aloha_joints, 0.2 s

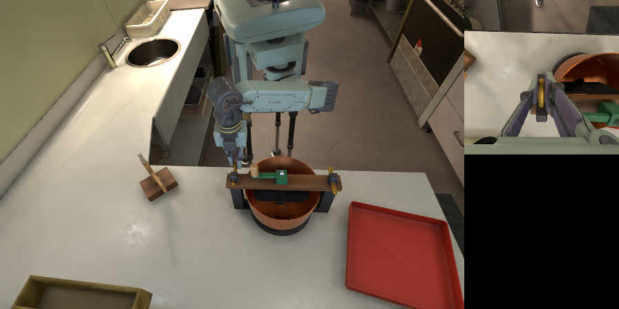R joints -9 116 70 77 67 113 120, 651 -289 1083, 0 0 -100, 30 95 0, 11. Torso joints 586. Base. Camera 1110 -326 1672, -63 4 -77, 21 97 -12
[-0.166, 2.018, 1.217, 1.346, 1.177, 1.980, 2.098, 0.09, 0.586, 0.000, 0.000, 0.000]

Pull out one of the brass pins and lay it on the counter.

[-0.212, 2.020, 1.177, 1.450, 1.131, 1.976, 2.023, 0.06, 0.586, 0.000, 0.000, 0.000]
